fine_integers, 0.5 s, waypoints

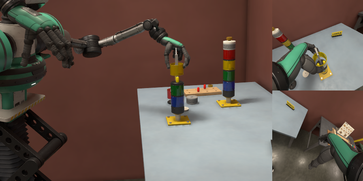R 379 -399 426, 0 0 -100, 100 0 0, 96, tips 15 -12 123, 21 106 124, 4 106 125, -13 107 122, -28 104 102. L 593 352 255, 8 -41 -91, -98 -19 0, 52, tips 15 -12 125, 23 -79 125, 6 -78 126, -10 -43 56, -22 -42 51. Base. Camera 790 -1177 580, -23 93 -27, 97 23 -6
37920,-39950,42579,-22170,-22210,-52,9600,1495,-1208,12305,2111,10568,12423,396,10635,12531,-1254,10671,12162,-2815,10437,10222,59323,35212,25550,21798,-18061,4803,5163,1471,-1158,12461,2347,-7890,12506,627,-7752,12552,-977,-4301,5601,-2172,-4154,5053,0,0,0

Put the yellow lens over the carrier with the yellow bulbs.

37996,-39954,42619,-22201,-22222,14,9600,1492,-1200,12307,2112,10562,12425,393,10631,12533,-1256,10666,12164,-2816,10434,10224,59323,35212,21950,21784,-18054,4850,3694,1585,-2632,12254,2266,-7091,12418,615,-6939,12326,-1000,-4242,5584,-2098,-4059,5129,-6,-20,0
